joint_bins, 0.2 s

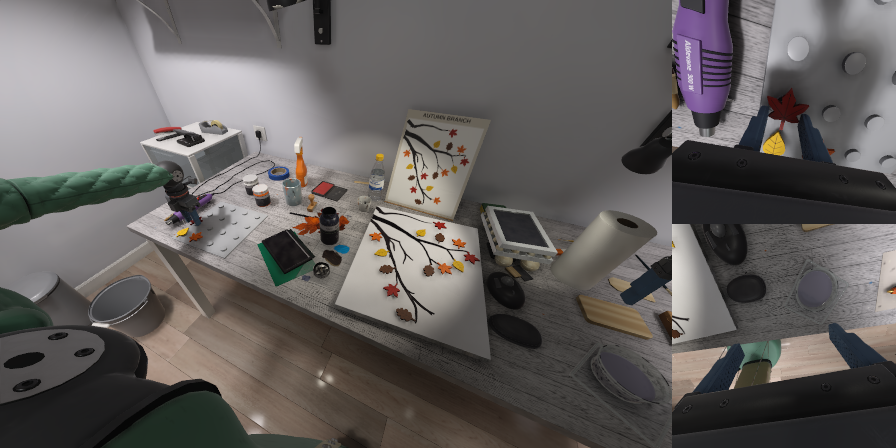R joints 125 83 -118 133 98 -93 49, 524 -422 1041, 0 0 -100, 0 -100 0, 110. L joints 51 88 -68 89 89 -72 -2, 602 817 796, 0 0 -100, -4 -100 0, 39. Torso joints 631. Base. Head 21 41. Camera 137 32 1398, 71 27 -66, 35 -93 0

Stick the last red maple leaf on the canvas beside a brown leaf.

128 128 128 128 128 128 128 255 130 129 132 139 126 121 120 67 128 128 128 128 128 128
